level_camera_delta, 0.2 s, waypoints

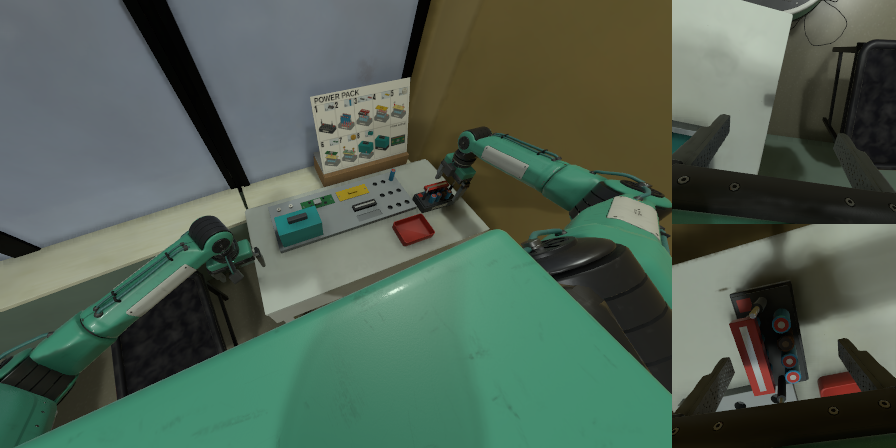R 430 645 601, 0 100 0, 30 0 -95, 110. L -284 649 261, 0 100 0, -91 0 -41, 110. Base. Camera 1494, 0 83 55, 100 0 0

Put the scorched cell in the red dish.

R504502501500497499500 L500500500500500500500 B500500500
